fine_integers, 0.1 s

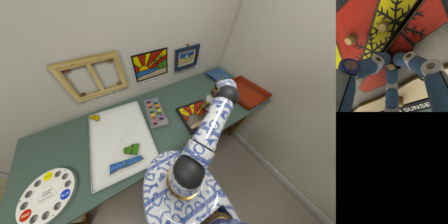R 423 -488 57, 12 8 -99, -93 -34 -14, 7, tips 0 -11 146, 9 5 146, -12 7 146. Base. Head -29 51. Camera 7 114 800, 55 -31 -78, -48 -87 0
42259,-48776,5688,-24678,17175,-809,728,0,-1064,14624,860,520,14599,-1230,714,14597,0,0,0,-5058,8878

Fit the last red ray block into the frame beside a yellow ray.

42264,-48788,5326,-24671,17178,-820,0,0,-290,14231,-72,-12,14031,-139,-59,13919,10,-13,0,-5054,8870
